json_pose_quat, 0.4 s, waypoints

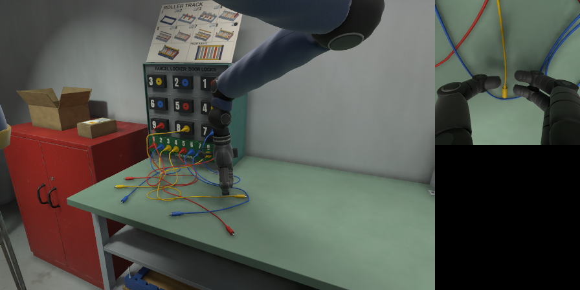R 711 -300 31, 4 -9 -99, 93 37 0, 22, tips 0 -23 159, 15 21 160, -15 22 160. Base. Camera -42 -608 464, 86 40 -31, 42 -91 1
{"arm": {"position": [0.711, -0.300, 0.031], "rotation": [0.042, 0.562, 0.826, -0.029], "gripper": 0.022, "thumb": [0.000, -0.023, 0.159], "index": [0.015, 0.021, 0.160], "middle": [-0.015, 0.022, 0.160]}, "base": [0.000, 0.000, 0.000]}

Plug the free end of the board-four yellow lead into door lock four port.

{"arm": {"position": [0.717, -0.317, 0.018], "rotation": [0.041, 0.557, 0.829, -0.028], "gripper": 0.023, "thumb": [0.000, -0.021, 0.159], "index": [0.015, 0.020, 0.160], "middle": [-0.015, 0.020, 0.160]}}
